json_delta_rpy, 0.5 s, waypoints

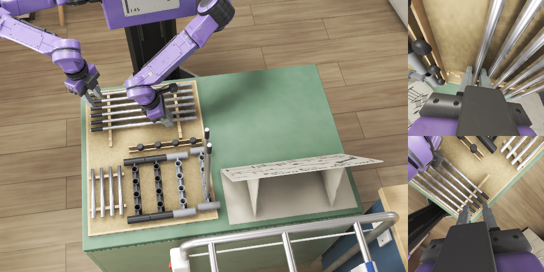R 445 -247 175, 14 15 -98, 73 -69 0, 30. L 491 -22 28, 11 38 -92, -99 9 -8, 19. Base. Camera 1274 -91 1357, -46 12 -88, 23 97 1

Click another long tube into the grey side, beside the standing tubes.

{"right": {"position": {"x": -0.1, "y": -0.1, "z": 0.0}}, "left": {"position": {"x": -0.2, "y": 0.2, "z": 7.7}, "rotation": {"roll": 0.1, "pitch": 0.1, "yaw": -0.5}, "grip": 0.00}, "base": {"forward": 0.2, "left": 0.0, "turn_left": 0.0}}
